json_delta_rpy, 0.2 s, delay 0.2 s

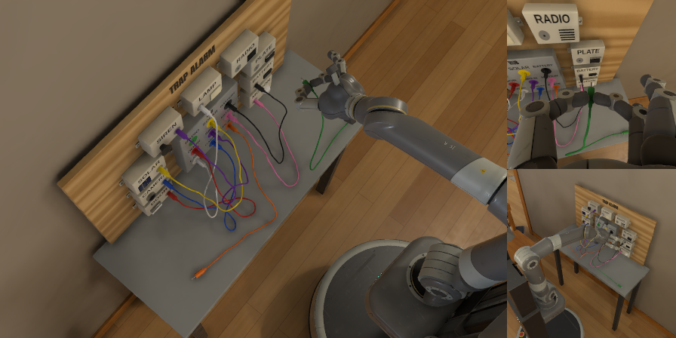R 623 -47 332, 81 -10 -58, -11 -99 3, 5, tips 0 -16 159, 30 93 177, 0 13 161, -30 93 177. Base. Camera 234 574 1490, 26 -28 -92, -70 -71 3

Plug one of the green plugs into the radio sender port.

{"arm": {"position": {"x": 10.3, "y": 20.5, "z": 5.9}, "rotation": {"roll": 0.2, "pitch": -0.2, "yaw": 2.8}, "grip": 0.00}}
